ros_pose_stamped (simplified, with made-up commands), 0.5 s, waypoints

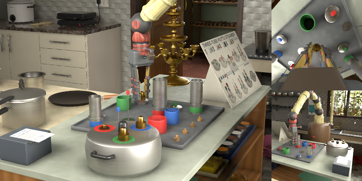R 727 24 88, 0 0 -100, -49 -87 0, 30. Base. Camera -153 1505 571, 50 -82 -26, -85 -52 -1
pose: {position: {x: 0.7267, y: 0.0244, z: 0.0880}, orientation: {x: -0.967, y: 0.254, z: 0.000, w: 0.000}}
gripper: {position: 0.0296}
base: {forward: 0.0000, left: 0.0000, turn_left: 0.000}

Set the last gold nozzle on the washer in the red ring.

pose: {position: {x: 0.7043, y: 0.1069, z: 0.1683}, orientation: {x: -0.991, y: 0.131, z: 0.005, w: -0.003}}
gripper: {position: 0.0207}
